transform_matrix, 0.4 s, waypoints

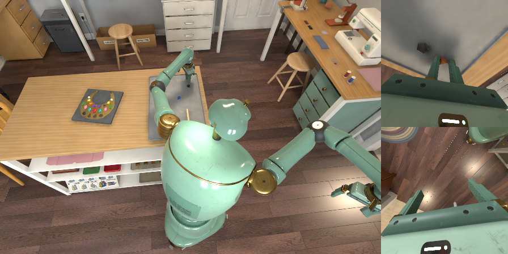R 258 -565 193, 0 0 -100, 0 100 0, 110. L 615 460 21, 2 0 -100, 50 86 1, 23. Base. Camera -243 -139 1009, 45 30 -84, 56 -83 0
right matrix: -1.000 0.000 -0.003 0.258 0.000 1.000 0.000 -0.565 0.003 0.000 -1.000 0.193; gripper: 0.110
left matrix: -0.864 0.503 0.020 0.615 0.503 0.864 -0.001 0.460 -0.018 0.009 -1.000 0.021; gripper: 0.023
base: 0.000 0.000 0.000

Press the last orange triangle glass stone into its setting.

left matrix: -0.864 0.503 0.020 0.614 0.503 0.864 -0.001 0.461 -0.018 0.009 -1.000 0.026; gripper: 0.009
